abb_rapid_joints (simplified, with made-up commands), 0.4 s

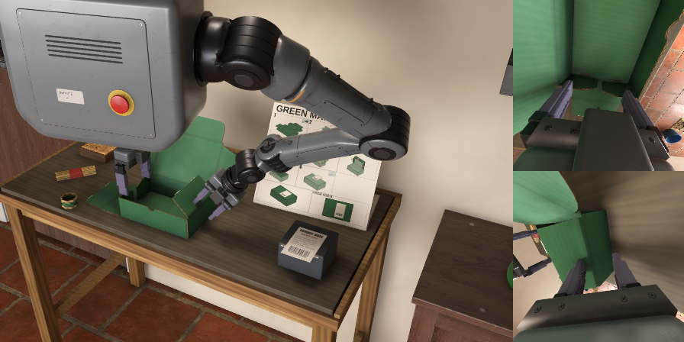R joints 36 53 -91 116 -21 -21 -50, 282 -68 90, 13 61 -78, -17 -76 -62, 49. L joints 61 39 -99 107 -68 -30 52, 345 168 90, 1 0 -100, -98 22 -1, 93. Torso joints 571. Base. Camera -844 -468 927, 83 19 -52, 24 -97 2
T_ROB_R: MoveAbsJ [35.6,53.0,-91.4,116.0,-20.5,-21.0,-50.2], v10, fine, tool0;
T_ROB_R: g_MoveTo 49.5;
T_ROB_L: MoveAbsJ [60.7,38.7,-99.4,107.2,-68.5,-30.4,51.9], v10, fine, tool0;
T_ROB_L: g_MoveTo 92.7;
Set_torso [570.9];
Set_base [0.0,0.0,0.0];

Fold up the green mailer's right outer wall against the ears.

T_ROB_R: MoveAbsJ [41.9,40.4,-90.1,114.5,-41.9,-36.1,-31.4], v150, fine, tool0;
T_ROB_R: g_MoveTo 49.7;
T_ROB_L: MoveAbsJ [59.7,38.3,-100.0,105.6,-67.1,-30.3,50.5], v20, fine, tool0;
T_ROB_L: g_MoveTo 94.0;
Set_torso [569.7];
